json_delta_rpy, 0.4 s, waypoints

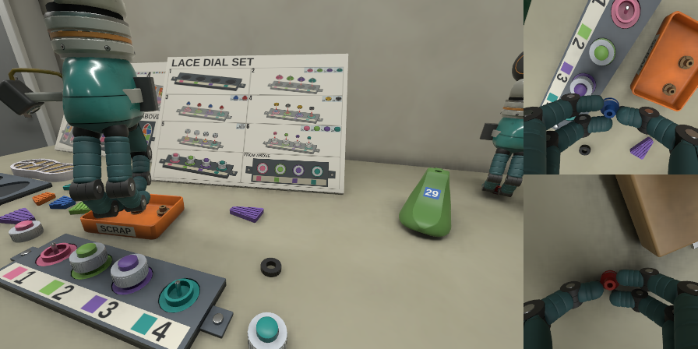R 473 -587 853, -1 -1 -100, -57 82 0, 9, tips 0 -16 129, 12 14 131, -12 6 130. L 453 58 928, 0 -1 -100, 100 -8 0, 7, tips 0 14 129, 12 -15 131, -12 -5 131. Base. Head -15 22. Camera 197 -24 1055, 90 -24 -37, -26 -97 0

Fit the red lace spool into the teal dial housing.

{"right": {"position": {"x": 0.0, "y": 0.0, "z": -0.1}, "grip": 0.00, "thumb": {"thumb_x": 0.0, "thumb_y": 3.9, "thumb_z": -1.9}, "index": {"index_x": 0.0, "index_y": -3.4, "index_z": -1.9}, "middle": {"middle_x": 0.0, "middle_y": -2.6, "middle_z": -1.1}}, "left": {"position": {"x": 0.1, "y": -0.2, "z": -0.1}, "grip": 0.00, "thumb": {"thumb_x": 0.0, "thumb_y": -4.8, "thumb_z": -3.3}, "index": {"index_x": 0.0, "index_y": 7.4, "index_z": -3.8}, "middle": {"middle_x": 0.0, "middle_y": -0.7, "middle_z": 0.6}}, "base": {"forward": 0.0, "left": 0.1, "turn_left": 0.0}, "head": {"pan": -0.1, "tilt": 0.0}}
